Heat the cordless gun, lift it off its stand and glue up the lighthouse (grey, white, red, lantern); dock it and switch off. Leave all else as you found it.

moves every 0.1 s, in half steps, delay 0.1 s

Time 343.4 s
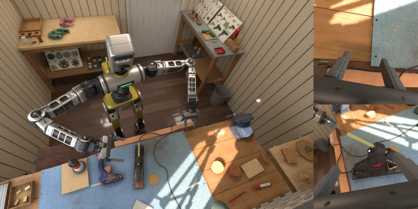C556 R474727322586550506507500400110e362699351 L588766382508583444402496480060e579705483

L587524560503494499500
L582530562503494497500
L578536561501494496500
L571548563
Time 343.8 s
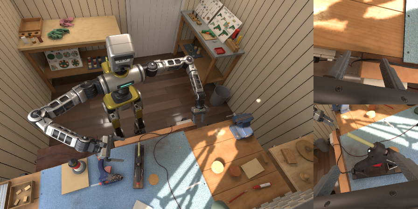C556 R474727322586550506507500400110e362699351 L607771395512583446403498475060e577705490

L563558564501496498500
L551568562499496497500
L539576560
L526580560499498497500
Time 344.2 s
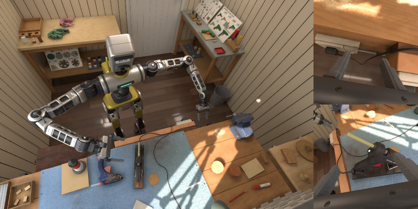C556 R474727322586550506507500400110e362699351 L622784409514583446404499472060e576706491

L516578556497498497500
L510564546499498497500
L506544532499498497500
L503522516
